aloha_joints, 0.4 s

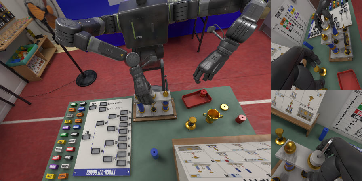R joints 117 21 -126 117 54 -48 120, 447 4 1052, -1 30 -96, 100 1 0, 50, tips 15 15 125, 21 79 125, 4 80 125, -13 80 122, -28 79 109. L joints 114 71 -107 111 114 -58 -25, 416 256 1132, 0 -1 -100, -51 86 -1, 38, tips 15 -21 124, 24 -73 125, 6 -74 126, -10 -40 66, -21 -39 59. Torso joints 382. Base. Camera 828 28 1641, -59 -15 -80, -1 98 -18
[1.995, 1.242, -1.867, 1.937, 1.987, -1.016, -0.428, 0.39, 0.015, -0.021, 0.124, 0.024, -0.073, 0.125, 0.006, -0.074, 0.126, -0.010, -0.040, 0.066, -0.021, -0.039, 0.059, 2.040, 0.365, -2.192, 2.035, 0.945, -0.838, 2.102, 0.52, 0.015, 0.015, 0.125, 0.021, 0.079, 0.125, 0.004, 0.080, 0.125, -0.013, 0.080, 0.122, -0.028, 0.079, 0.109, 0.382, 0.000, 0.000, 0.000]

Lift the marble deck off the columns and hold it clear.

[1.997, 1.244, -1.867, 1.940, 1.985, -1.016, -0.426, 0.40, 0.015, -0.021, 0.124, 0.024, -0.074, 0.125, 0.006, -0.074, 0.126, -0.010, -0.041, 0.066, -0.021, -0.039, 0.059, 2.060, 0.371, -2.183, 2.045, 0.969, -0.846, 2.093, 0.36, 0.018, 0.056, 0.111, 0.020, 0.056, 0.120, 0.004, 0.066, 0.122, -0.012, 0.074, 0.121, -0.027, 0.076, 0.109, 0.382, 0.000, 0.000, 0.000]
